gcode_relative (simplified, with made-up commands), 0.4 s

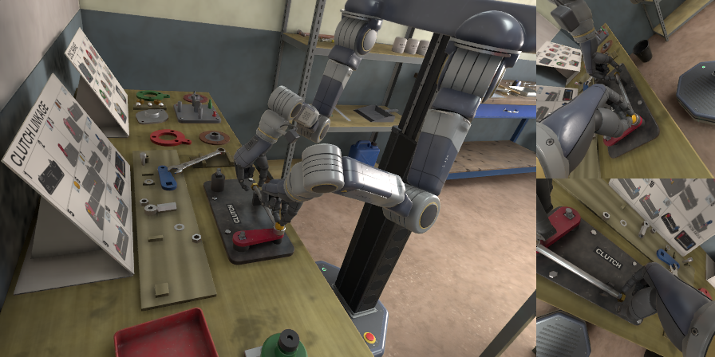R 436 -3 45, -24 1 -97, 97 -2 -24, 13, tips 15 26 125, 15 66 126, 6 43 74, -10 41 65, -22 39 59. L 434 183 71, 1 -2 -100, 2 100 -2, 0, tips 15 -41 123, 24 -55 126, 6 -54 122, -10 -41 60, -22 -41 54. Base. Camera 743 694 527, -38 -77 -51, -92 36 15

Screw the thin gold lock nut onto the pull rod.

T1 G91 G1 X-2.5 Y-0.3 Z0.9 A-0.7 B-24.3 C0.2 S13.3
T1 M100 (thumb) 0.0 1.2 0.8
T1 M100 (ring) 0.0 -0.9 0.2
T2 G91 G1 X0.0 Y0.0 Z0.0 A0.0 B0.0 C0.0 S0.3
